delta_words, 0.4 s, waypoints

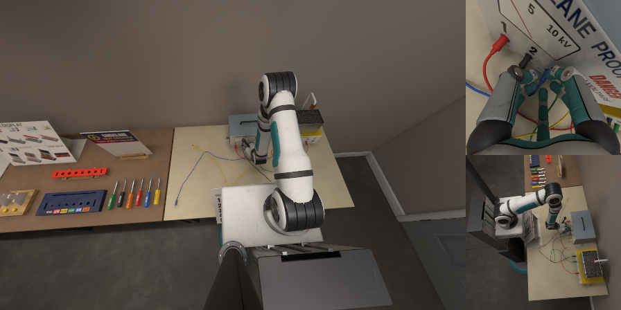R 120 929 531, -9 73 67, 97 21 -9, 25, tips 0 -21 147, 19 -7 147, 12 16 146, -13 17 146, -20 -6 146. Base. Camera 1792, 0 89 45, 100 0 0

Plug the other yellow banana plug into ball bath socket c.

R left 59 up 35 near 24 ccw 9 close 1t500500500i500500500m500500500r500500500l499500500 B501500500
